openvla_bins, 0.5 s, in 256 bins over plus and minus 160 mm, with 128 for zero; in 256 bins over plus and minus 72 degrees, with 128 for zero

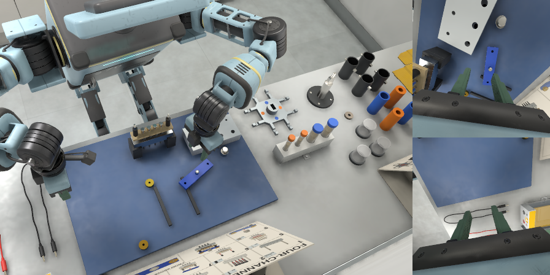R -359 124 923, -11 52 84, 42 80 -44, 42. L -24 37 1098, -17 53 83, 62 71 -32, 45. Base. Camera 1066, 11 -52 -85

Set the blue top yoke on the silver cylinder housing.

128 128 128 128 128 128 98 129 167 150 128 120 119 104 128 128 128
